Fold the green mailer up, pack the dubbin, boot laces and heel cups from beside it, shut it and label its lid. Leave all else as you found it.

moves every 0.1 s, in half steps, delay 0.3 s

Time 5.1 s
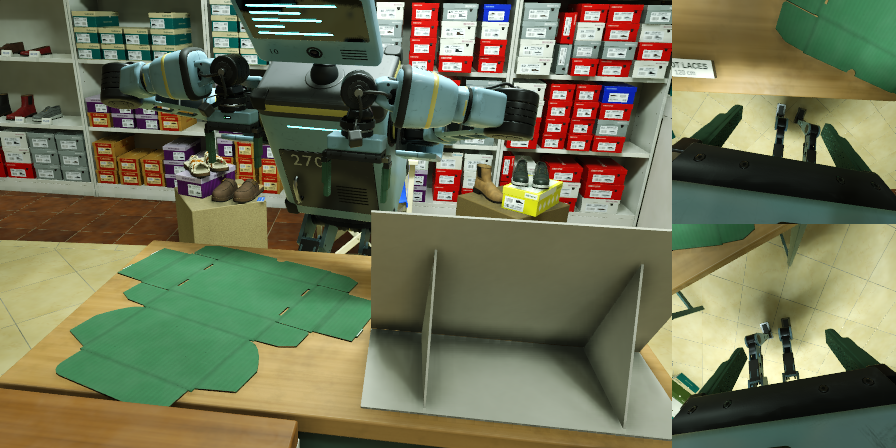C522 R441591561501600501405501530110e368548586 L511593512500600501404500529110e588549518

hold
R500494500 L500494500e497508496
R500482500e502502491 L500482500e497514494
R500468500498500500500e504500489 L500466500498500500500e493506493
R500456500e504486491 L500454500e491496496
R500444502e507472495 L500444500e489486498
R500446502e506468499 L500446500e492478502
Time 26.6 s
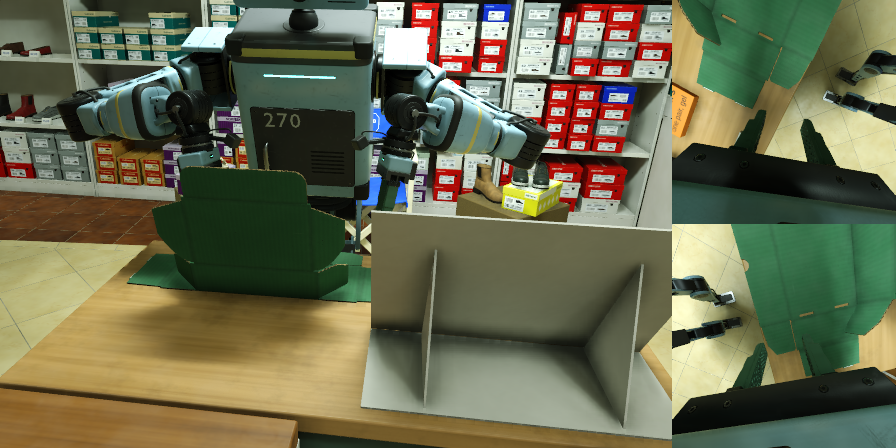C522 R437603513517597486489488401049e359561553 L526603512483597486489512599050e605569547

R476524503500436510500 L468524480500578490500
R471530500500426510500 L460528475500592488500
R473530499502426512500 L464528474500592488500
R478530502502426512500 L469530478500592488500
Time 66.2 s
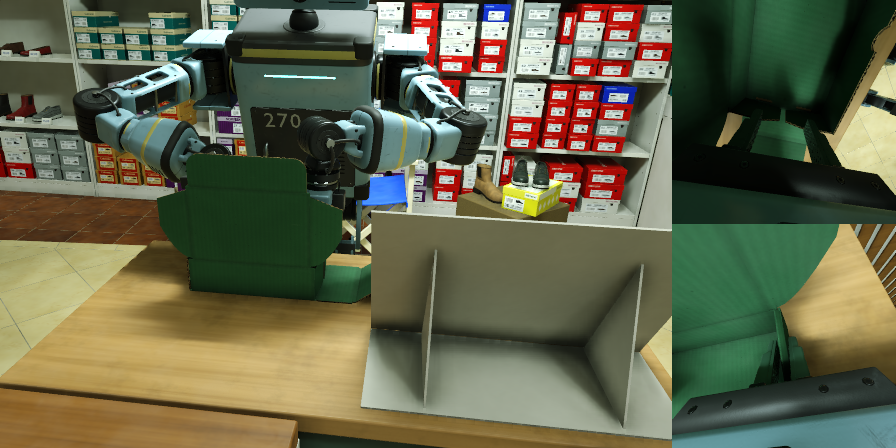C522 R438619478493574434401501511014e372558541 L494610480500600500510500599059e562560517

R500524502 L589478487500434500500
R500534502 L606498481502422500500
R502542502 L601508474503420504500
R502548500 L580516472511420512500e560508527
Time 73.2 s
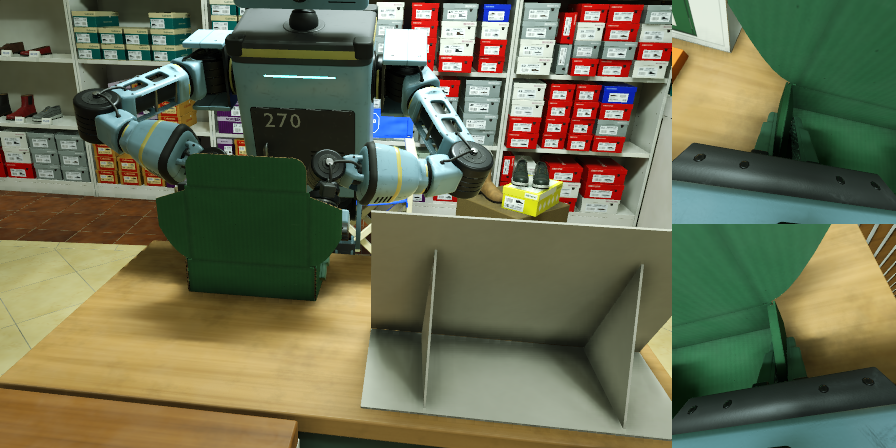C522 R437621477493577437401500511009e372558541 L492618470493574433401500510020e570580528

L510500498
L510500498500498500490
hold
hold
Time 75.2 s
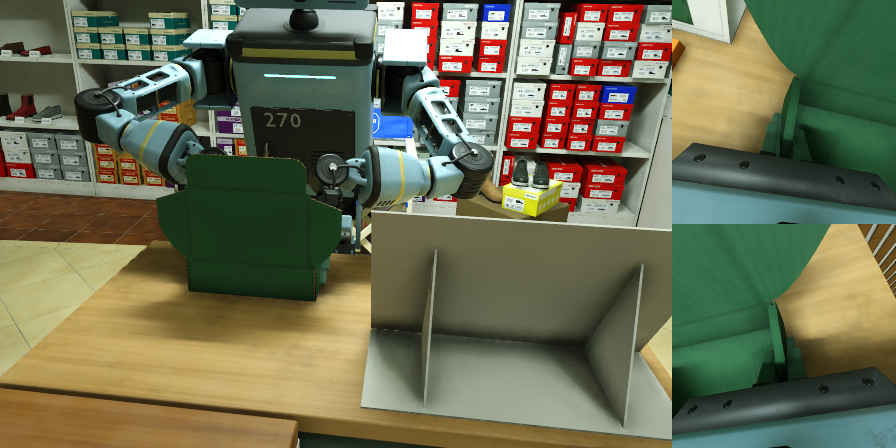C522 R437622478493577437401500511009e372558541 L494622471493577437401500511010e571581529

hold
hold
hold
R500500498498500500521 L499502496496500501520
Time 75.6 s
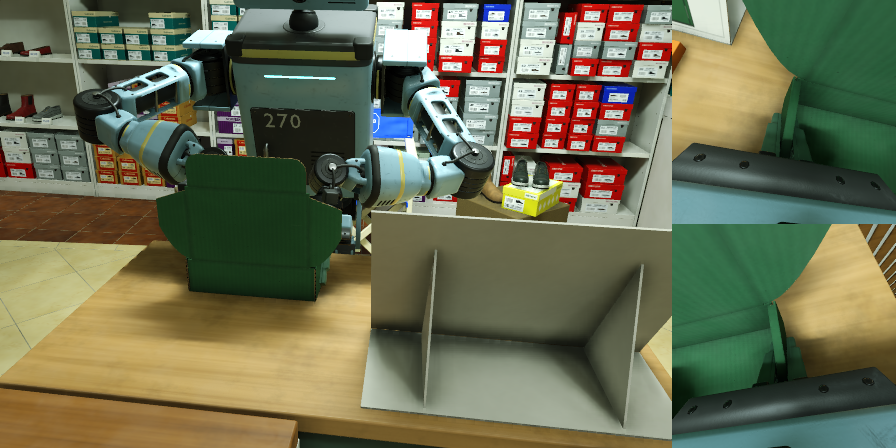C522 R437622478493577437401500511009e372559541 L494621471493576436401500511010e571581528

R500494498 L499492496
R500472500 L500470498
R500452500 L500452498
R500464500 L500464500
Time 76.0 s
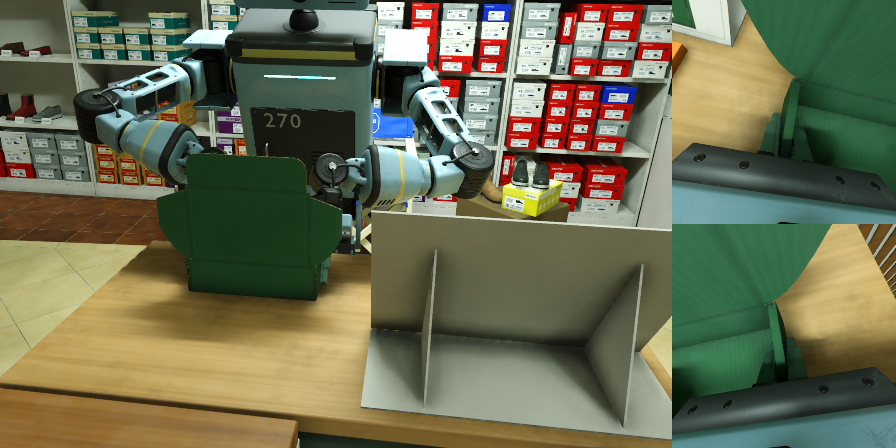C522 R437621477493577436401500511016e372558541 L494621470493576435401500511020e571581528

hold
hold
hold
hold
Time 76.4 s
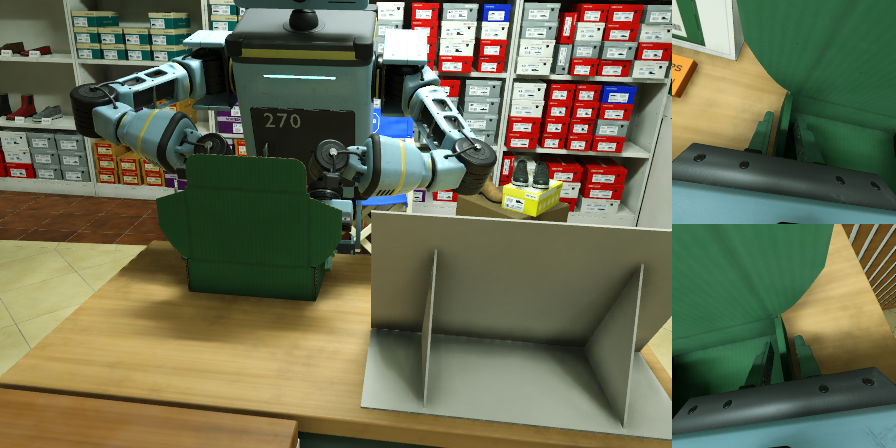C522 R437614477493576436401500511030e371555541 L494613470493575434401500511030e572578527

hold
R500502502 L500500502
hold
R500502502 L500500500
hold
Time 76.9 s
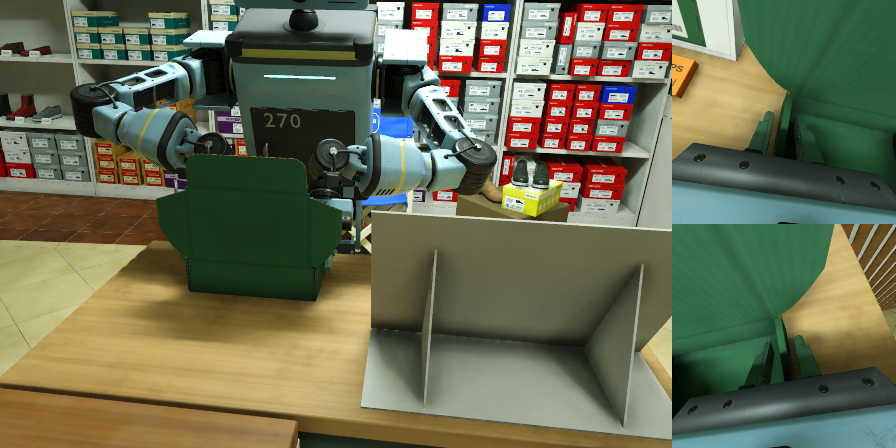C522 R437614477493576436401500511030e371555541 L494613470493575434401500511030e572578527

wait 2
R498458500498496502520e494472499 L508460498502506498540
R494422503499490506500e484448503 L519424492505516493540
R484436522515470513500 L547442481513540483540
R469474541533452522500 L572486474521562473532
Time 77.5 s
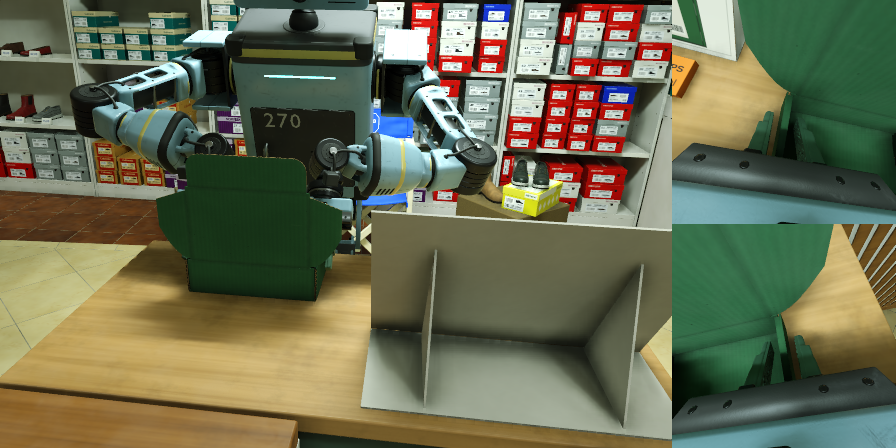C522 R437614478493576436401500511030e371555541 L494613470493575434401500511030e572578527

R464488546540448525500 L582502470523568471500e570436513
R466490545540448525500 L580502470521566471500e551438508
R466490545537448523500 L578502472521564471500
R464488546537450523500 L578500472521564473500
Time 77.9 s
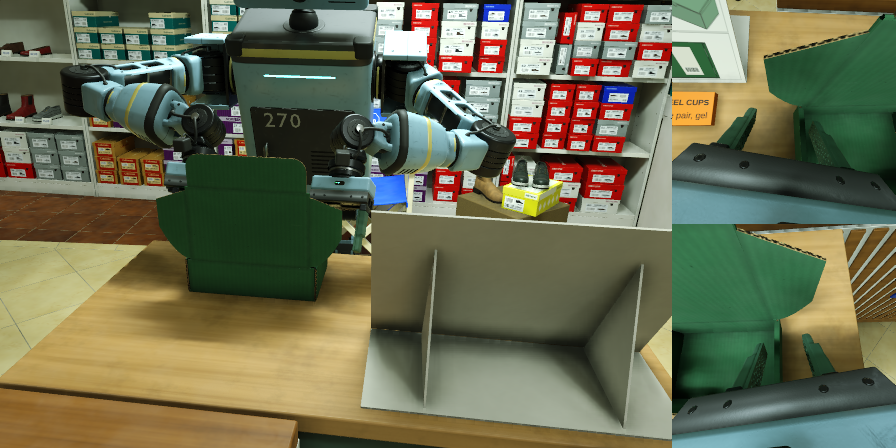C522 R433602482498582443401490489050e365544545 L503602467485582445408510539081e582567527

R469490537530460519500 L578500472521564473500
R485496519516480509500 L582502472521566471500
R495502505 L582502472520568469500
L579504474522570469500
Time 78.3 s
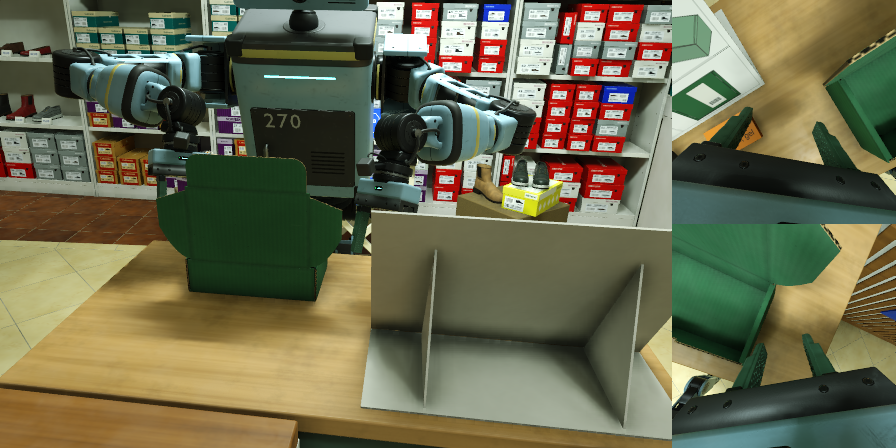C522 R425599492499594467417481448050e360536549 L521602461481593468441515579085e590556529

L573516477521564471500
L557544479514544479500
L544560483506524489500
R502500500 L523542491501510496500
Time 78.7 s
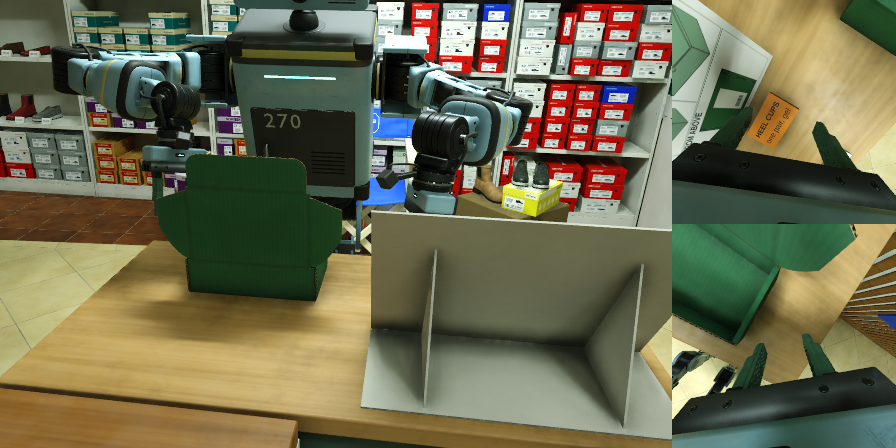C522 R423598494498596473422481440050e359535550 L539603455491599492490507599085e585551525

hold
hold
hold
L498534498
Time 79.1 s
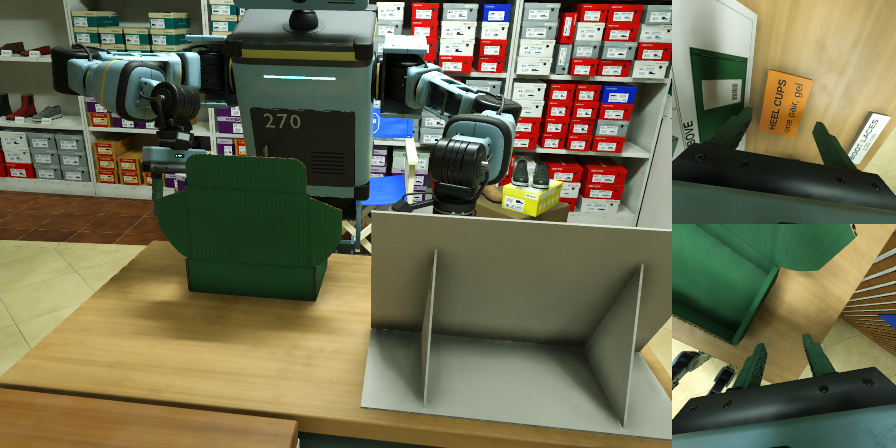C522 R423599494498596473422481440050e359535549 L549612452500600500513500599085e580554522

L497564496500498498500e485522499
L496564499e485522499
L498542498500500500480e490516500
L500524500
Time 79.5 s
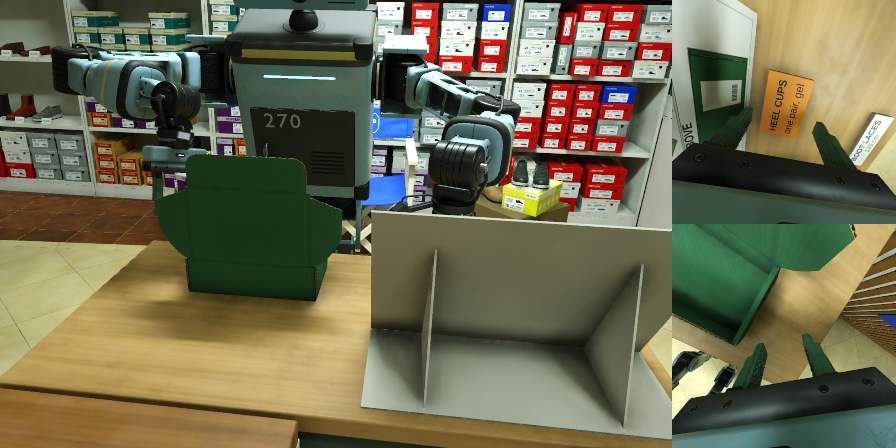C522 R423598494498596473422481440050e360535549 L549615452500600500513500599085e579555522

L500508500
hold
L500492500
L498450502500500500493
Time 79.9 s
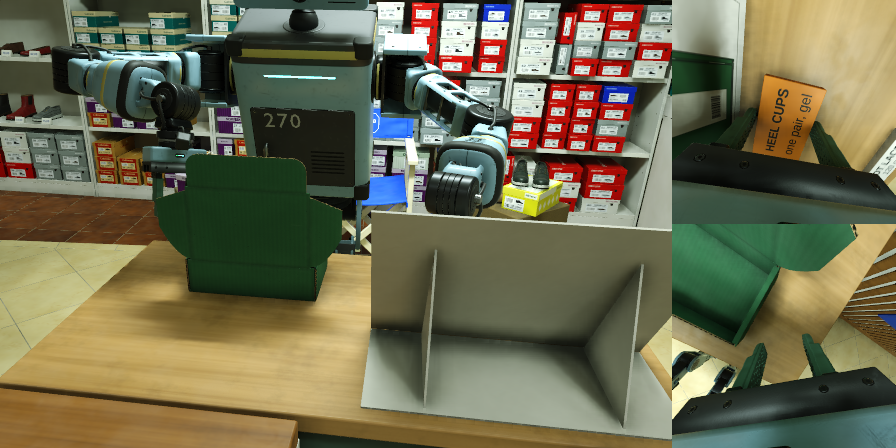C522 R423599494498596473422481440050e360535549 L548625451501600500513500599070e577559522

L495402505498500500504
L478390521
L456408543
L432442560502498500500e513476504
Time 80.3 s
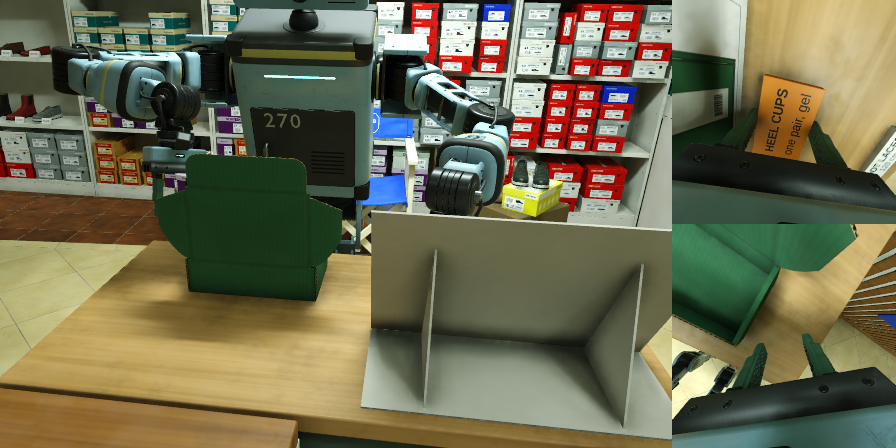C522 R423599494498596473422482440050e360535549 L548621452501600500513500599069e578557522

L415468574e504486501
L408482581e495496497
L408486581
L408490579
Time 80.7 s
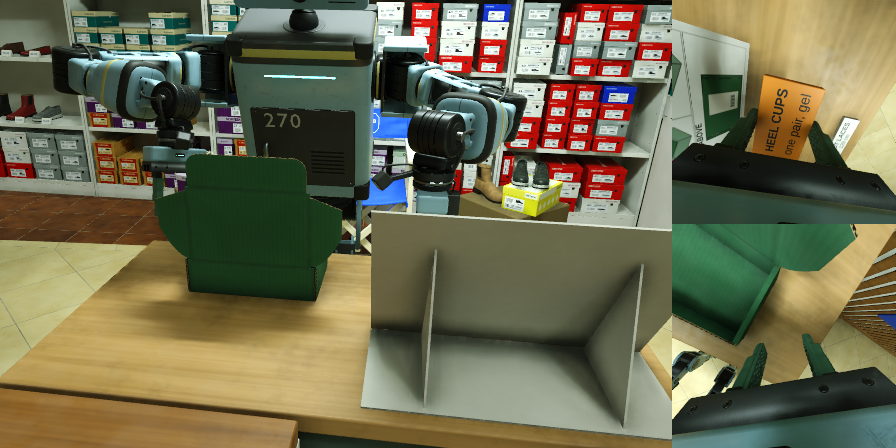C522 R423598494498596473422481440050e360535550 L539601460501600499512501599068e583549523

L403490574
L396496561
L389504546e423502472
L383512525e407500473
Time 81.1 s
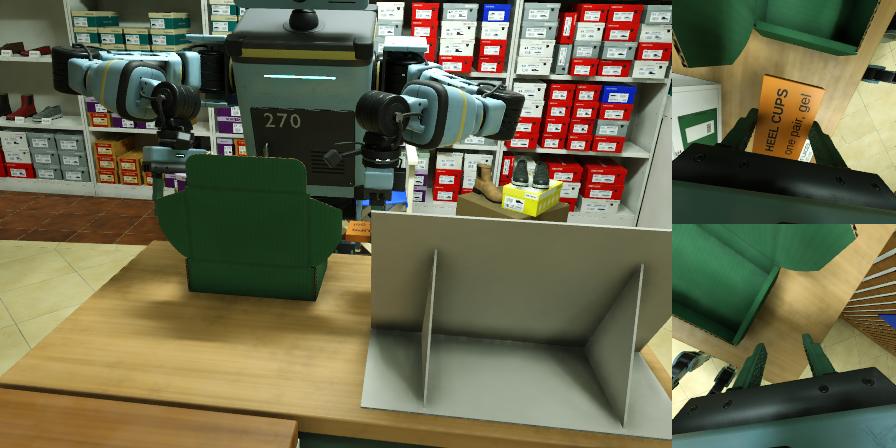C522 R423598494498596473422481440050e360535549 L518597476501600499512501599068e580549522

L381516505
L379520497500498500500
L381522495
L380522493
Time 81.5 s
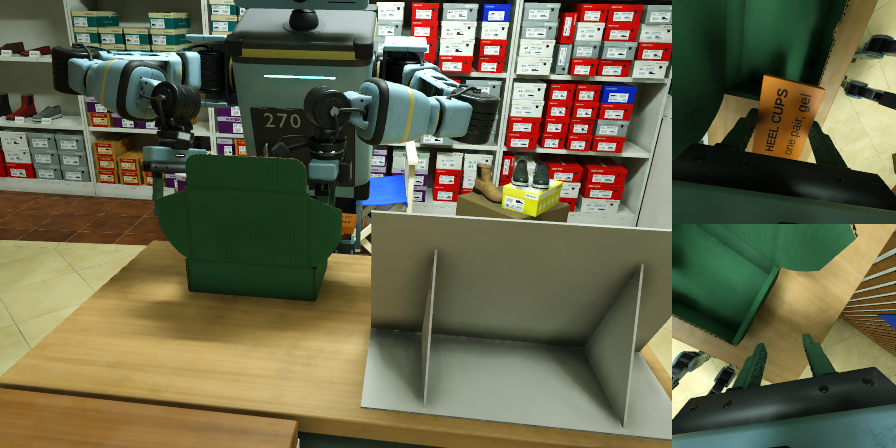C522 R423598494498596473422481440050e360535549 L494598486501600500512500599068e564550516

L389520493
L432512495
L477504496
hold
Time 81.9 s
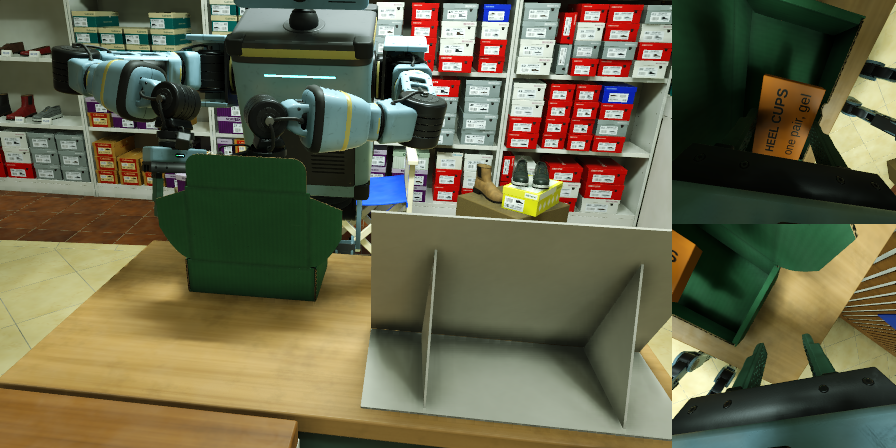C522 R423598494498596473422481440050e360535549 L467602485501600501511499599068e538552514

hold
hold
hold
L500498500
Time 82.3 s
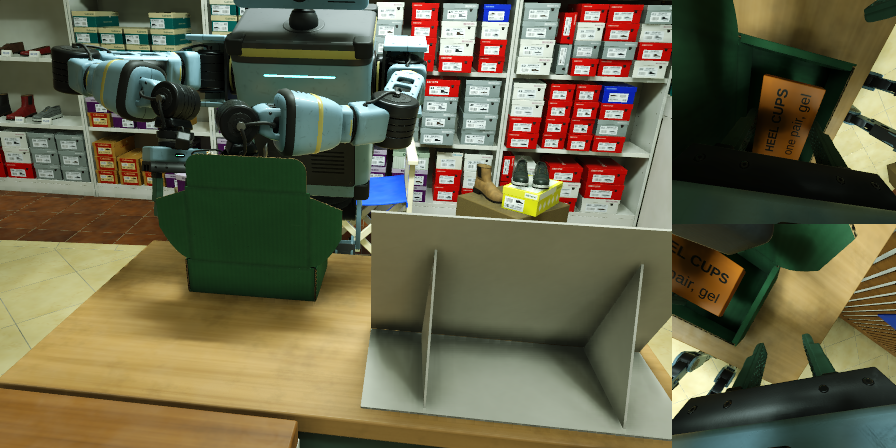C522 R423598494498596473422481440050e360535549 L459604484501600500511500599069e529552515

hold
L500498498
hold
hold
hold
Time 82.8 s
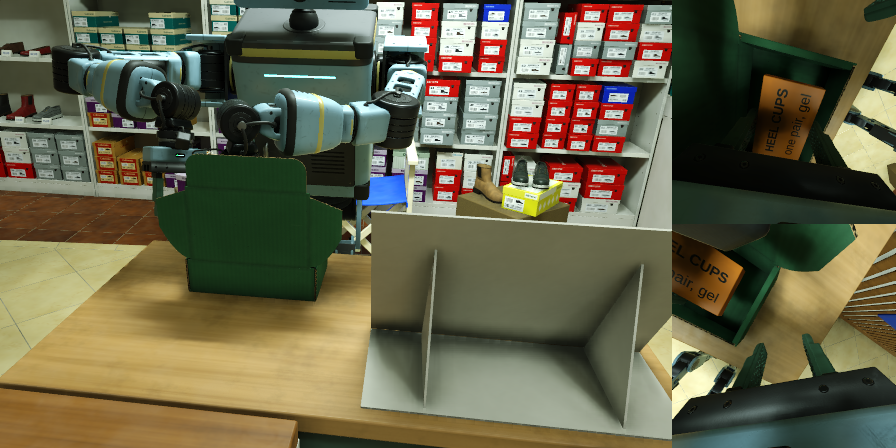C522 R423598494498596473422481440050e360535550 L459604484501600500511500599069e529552515

L499550504e502520502
L499598504e499544506
L500600502e498548509
L500570500500500502515
L500538502
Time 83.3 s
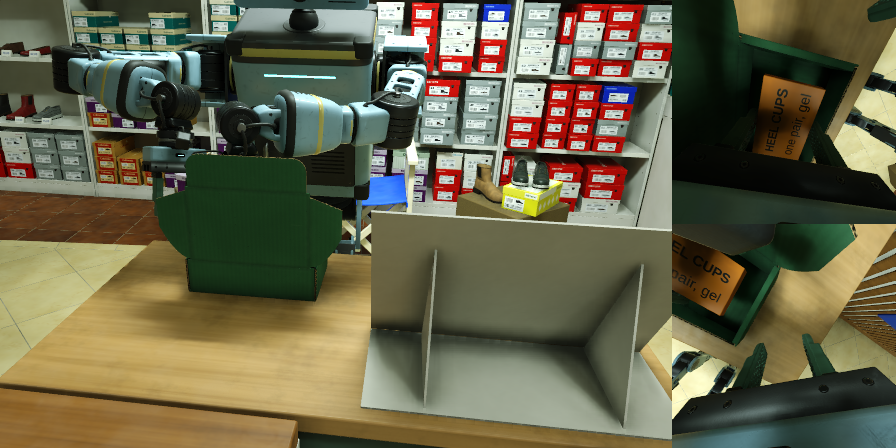C522 R423598494498596473422481440050e360535549 L458608484501600500511500599069e528553515

L500512500
L500500498498500500500
L500500500
hold
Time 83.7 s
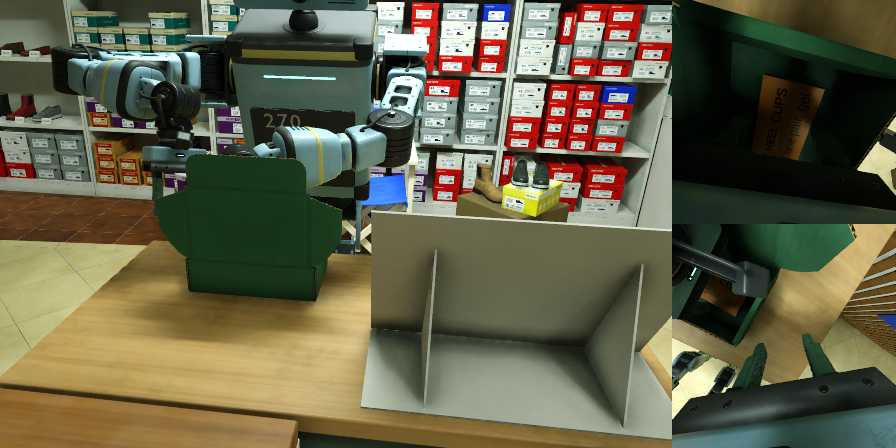C522 R423598494498596473422481440050e360535549 L458624484500600501511499599084e528561517

hold
L502444500
L508392500500500500477
L544392504
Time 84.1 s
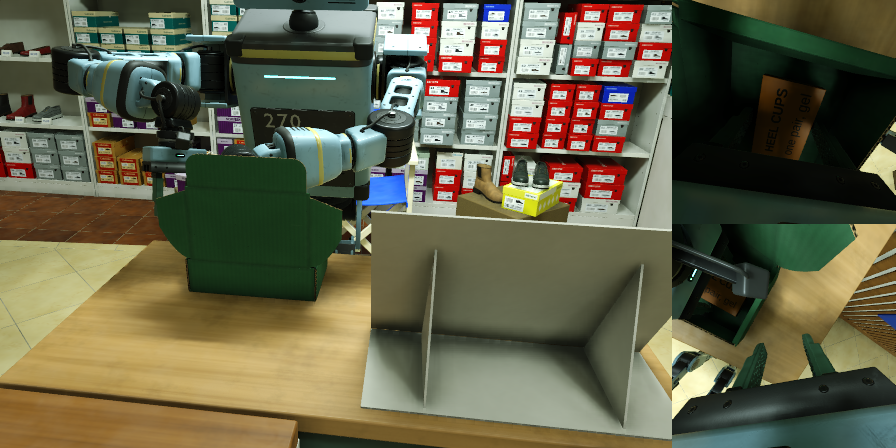C522 R423598494498596473422481440050e360535549 L458624484500600500511500599084e528561517

L583426508e589464485
L613458506
L628484507
L633500511
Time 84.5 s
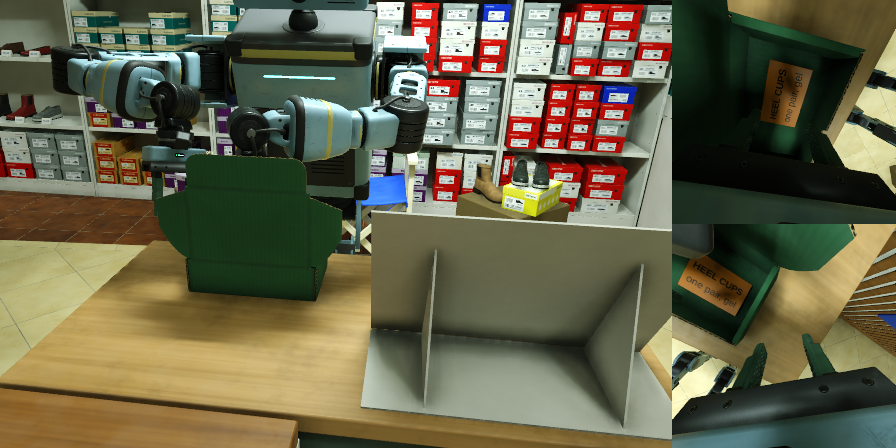C522 R423598494498596473422482440050e360535549 L465605485500600499511501599061e534554515

L632500509
L630502509e618496532
L633504511e614492541
L632502509e610494552
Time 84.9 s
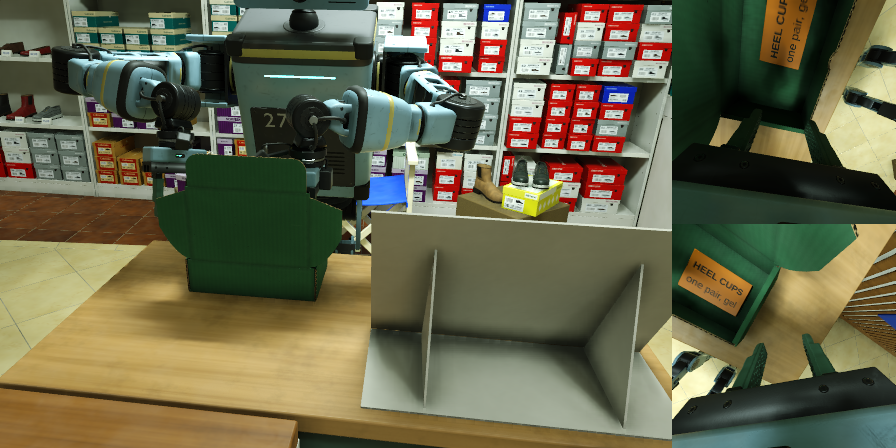C522 R423599494498596473422482440050e360535549 L492601487500600499511501599061e560552516

L630502509e601496558
L630502509e596492565
L630504509
L628504509
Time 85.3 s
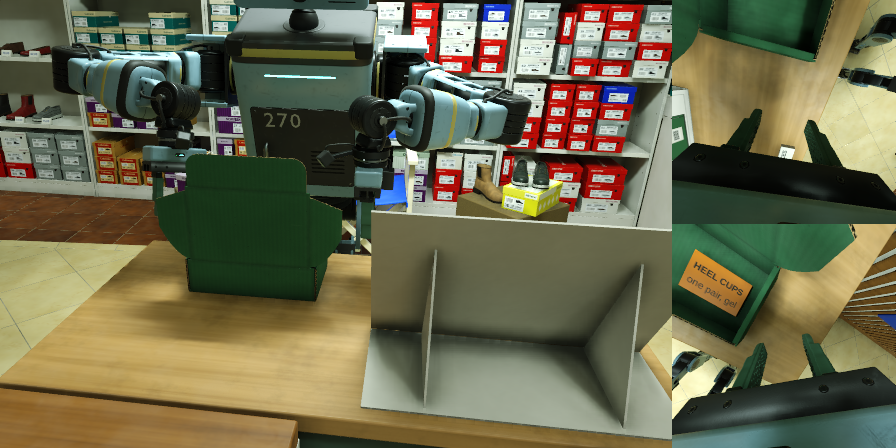C522 R423598494498596473422481440050e360535550 L521602490500600500511501599061e586551525

L624514510
L603540506
L572562504
L539546501
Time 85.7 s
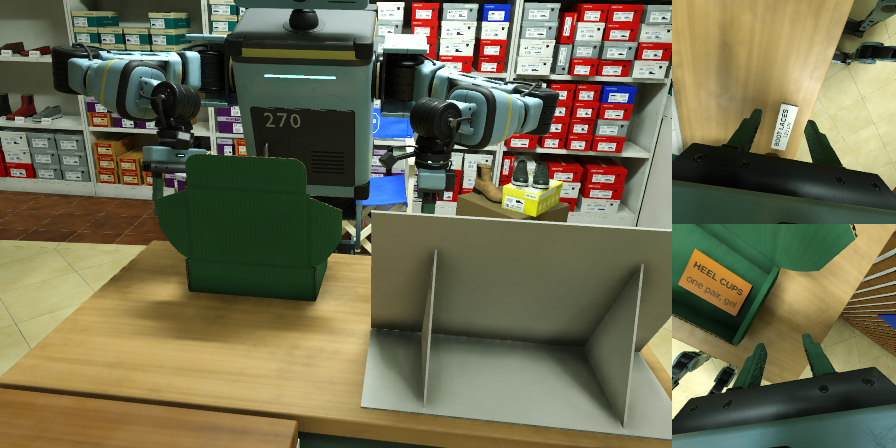C522 R423598494498596473422481440050e360535550 L549603492500600500511500599061e606550541

L512516500500500498500
hold
hold
L496532499
